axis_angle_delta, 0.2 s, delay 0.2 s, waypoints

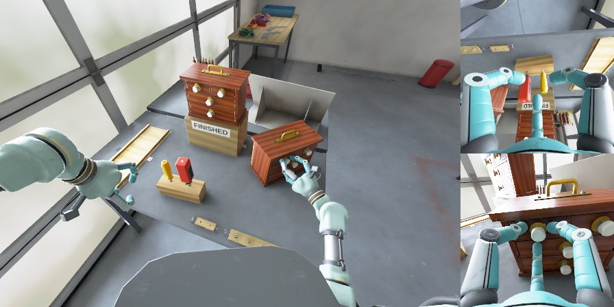R 564 -263 940, 93 36 0, 29 -76 -58, 39, tips 0 -28 147, 23 13 147, -24 14 147. L 406 267 1049, 28 -14 -95, -1 99 -15, 43, tips 0 30 133, 25 -15 132, -25 -15 133. Base. Head -4 47. Camera 105 -4 1509, 68 -5 -73, -7 -100 0

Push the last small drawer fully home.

right position: -7.1 -5.1 1.9; rotation: 0.78 0.62 -0.07 0.9; gripper: 4.1; thumb: 0.0 -0.1 0.0; index: 0.1 0.0 0.0; middle: 0.0 0.0 0.0
left position: -0.1 0.0 0.0; rotation: -0.32 -0.94 -0.10 0.1; gripper: 4.2; thumb: 0.0 0.0 0.0; index: 0.0 0.0 0.0; middle: 0.0 0.0 0.0
base: 0.0 0.0 0.0
head: -0.9 0.0
